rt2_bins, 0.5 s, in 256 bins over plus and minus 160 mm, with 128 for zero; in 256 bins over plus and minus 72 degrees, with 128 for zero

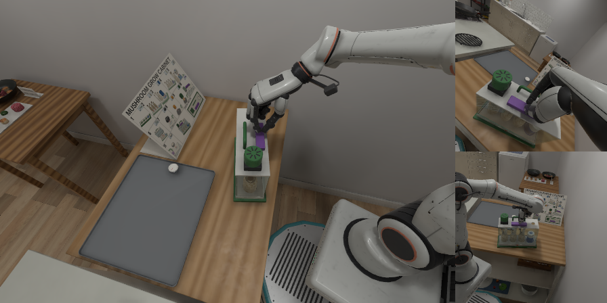R 511 -120 266, 0 17 -99, 84 53 9, 0, tips 21 55 176, 23 76 177, 9 62 104, -14 57 93, -30 55 84. Base. Camera 341 312 791, 34 -46 -82, -83 -55 -4

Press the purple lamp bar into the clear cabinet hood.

0 128 128 120 128 128 128 255 128 129 128 128 128 128 128 128 128 128 128 129 128 128 128 128 128 128
